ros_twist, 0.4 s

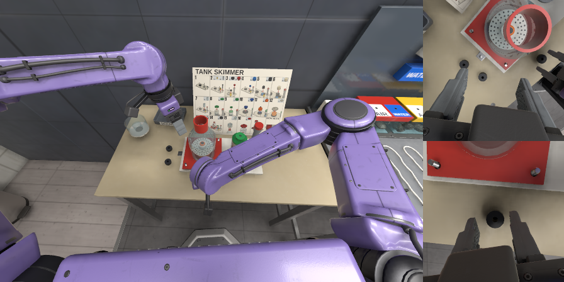R 340 8 829, 30 6 -95, 17 -99 0, 43. L 473 93 1010, 7 -13 -99, -88 -48 0, 68. Base. Head -3 54. Camera 123 -3 1384, 59 -3 -81, -5 -100 0

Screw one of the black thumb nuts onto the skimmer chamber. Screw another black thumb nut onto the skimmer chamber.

right_twist: {linear: {x: 0.000, y: 0.000, z: 0.000}, angular: {x: 0.00, y: 0.00, z: 0.00}}
right_gripper: {position: 0.043}
left_twist: {linear: {x: 0.066, y: 0.127, z: -0.207}, angular: {x: -0.25, y: -0.07, z: -0.89}}
left_gripper: {position: 0.068}
cmd_vel: {linear: {x: 0.000, y: 0.000}, angular: {z: 0.000}}
head: {pan: 0.00, tilt: 0.00}
